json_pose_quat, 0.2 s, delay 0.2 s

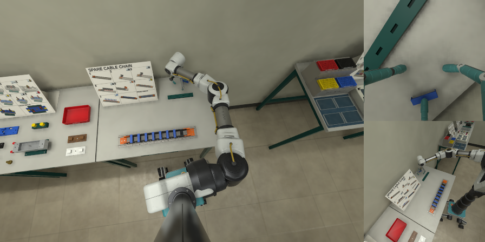R 738 -220 18, 5 -8 -100, 100 0 5, 81, tips 0 -46 199, 41 24 199, -41 24 199. Base. Camera 36 -23 1094, 34 -10 -93, -28 -96 0
{"arm": {"position": [0.738, -0.220, 0.018], "rotation": [0.043, 0.707, 0.706, -0.011], "gripper": 0.081, "thumb": [0.000, -0.046, 0.199], "index": [0.041, 0.024, 0.199], "middle": [-0.041, 0.024, 0.199]}, "base": [0.000, 0.000, 0.000]}

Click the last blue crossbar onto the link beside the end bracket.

{"arm": {"position": [0.730, -0.208, 0.016], "rotation": [0.041, 0.707, 0.706, -0.011], "gripper": 0.079, "thumb": [0.000, -0.047, 0.199], "middle": [-0.039, 0.023, 0.200]}}
